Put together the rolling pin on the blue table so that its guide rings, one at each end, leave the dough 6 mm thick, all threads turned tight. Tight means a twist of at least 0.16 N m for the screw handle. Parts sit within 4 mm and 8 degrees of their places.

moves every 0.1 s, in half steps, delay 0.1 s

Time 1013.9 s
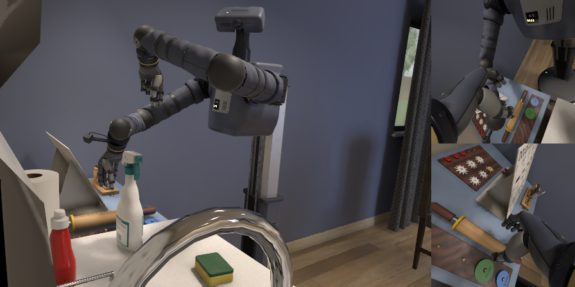C510 R411596548509599487440516578070t515504625i521589626m505590625r488590622l473592608e426544614 L452521541501600500499500400057t515489624i524417626m506417625r491460566l479461559e507494469

R500502500
hold
hold
hold
hold
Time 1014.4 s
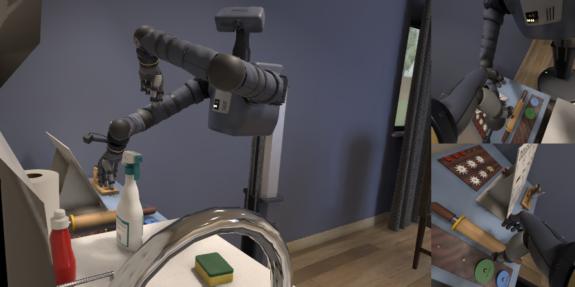C510 R411596548509599487440516578070t515504625i521589626m505590625r488590622l473592608e426545614 L453521541501600500499500400057t515489624i524417626m506417625r491460566l479461559e507494469

hold
hold
hold
hold
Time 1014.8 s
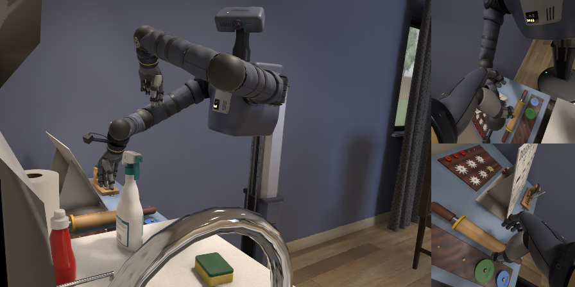C510 R411596548509599487440516578070t515504625i521589626m505590625r488590622l473592608e426545614 L453521541501600500499500400057t515489624i524417626m506417625r491460566l479461559e507494469

hold
